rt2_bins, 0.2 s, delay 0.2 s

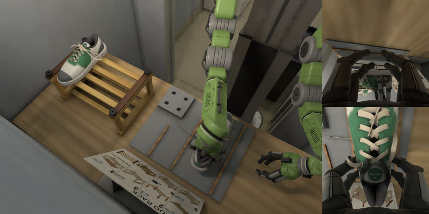R 548 6 131, -12 0 -99, 0 100 0, 70, tips 19 -46 147, 18 40 146, -18 41 146, -18 -44 146. L 478 224 107, 10 -56 -82, 98 18 0, 23, tips 18 19 146, 18 -19 146, -18 -8 147, -18 31 147. Base. Camera 880 50 1024, -39 -30 -87, -55 84 -4

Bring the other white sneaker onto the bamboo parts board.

0 128 130 123 128 128 128 143 128 128 128 128 128 128 128 128 128 128 128 128 128 128 128 128 128 128 209 128 128 128 128 128 128 128 128 128 128 128 128 128 128 128
